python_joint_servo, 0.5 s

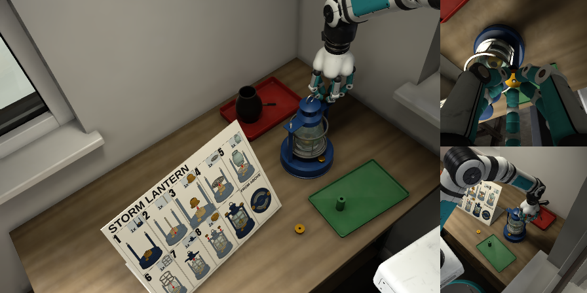R joints 7 34 96 5 51 159, 618 -48 229, -1 7 -100, -98 -18 0, 19, tips 0 -19 148, 16 -5 146, 10 13 147, -11 12 146, -20 -9 148. Torso joints 773. Base. Camera 8 520 1065, 58 -22 -78, -49 -86 -12
arm.servo_j([0.119, 0.590, 1.682, 0.093, 0.892, 2.783])
arm.gripper.move(0.019)
arm.move_thumb(0.000, -0.019, 0.148)
arm.move_index(0.016, -0.005, 0.146)
arm.move_middle(0.010, 0.013, 0.147)
arm.move_ring(-0.011, 0.012, 0.146)
arm.move_little(-0.020, -0.009, 0.148)
torso.move(0.773)
base.move(0.000, 0.000, 0.000)

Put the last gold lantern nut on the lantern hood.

arm.servo_j([0.105, 0.472, 1.683, 0.077, 1.001, 2.755])
arm.gripper.move(0.034)
arm.move_thumb(0.000, -0.025, 0.147)
arm.move_index(0.024, -0.007, 0.146)
arm.move_middle(0.015, 0.020, 0.147)
arm.move_ring(-0.015, 0.020, 0.146)
arm.move_little(-0.023, -0.008, 0.147)
